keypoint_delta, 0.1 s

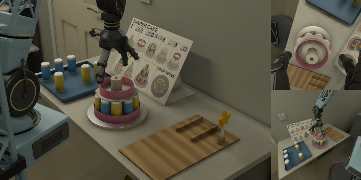R -89 642 1376, 0 100 3, 53 -2 85, 150, tips 0 -88 176, 30 125 157, 0 85 178, -30 125 157. Base. Camera 839, 0 47 88, 100 0 0

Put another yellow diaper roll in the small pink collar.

R477509537516500514488498490t500510500i500500500m500490500r500500500 B500500500
